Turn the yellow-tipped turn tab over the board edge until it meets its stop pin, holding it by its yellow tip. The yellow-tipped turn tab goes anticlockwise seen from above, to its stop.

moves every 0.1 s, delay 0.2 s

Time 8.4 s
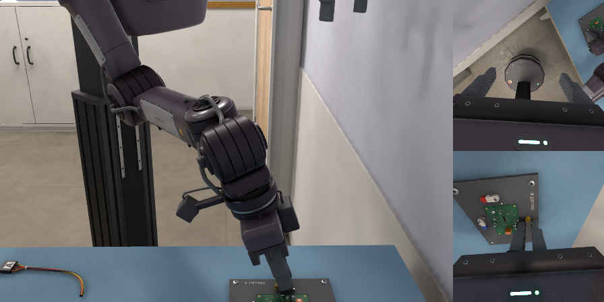C525 R522611381534594501498500600010e459568460 L548530445500600500438500422110e537454521

R500499501
hold
R500499501499500500490
hold
R499499501500500500500
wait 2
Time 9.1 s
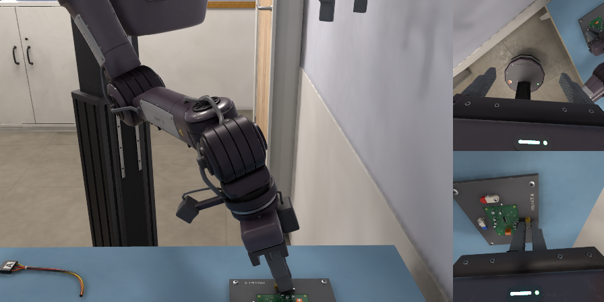C525 R522612381534594500498500600010e459568460 L548530445500600500438500422110e537454521

hold
hold
R500499502
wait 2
R499499501500495500500
R499499501500490500500
R499499501500486500500
R500499501500483500500
R500499501500482500500
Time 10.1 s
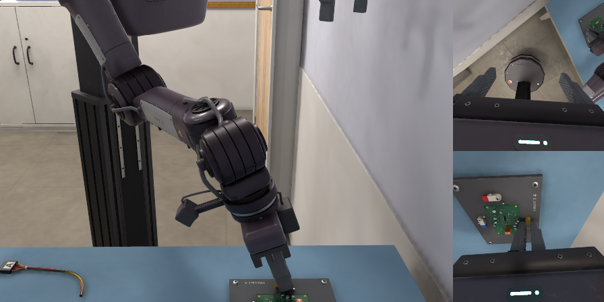C525 R522612381534594503491500600008e459567459 L548530445500600500438500422110e537454521

R500499501500482500500
R500499500500482500500
R500499500500482500500
R500499500500482500500
R500499501500482501500
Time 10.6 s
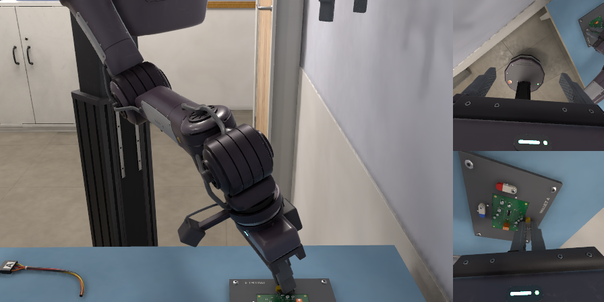C525 R522612381531594514458500591008e462564453 L548530445500600500438500422110e537454521

R500499501500482501500
R500499501500482500500
R500499501500482500500
R500499501500482500500
R500499501500482500500
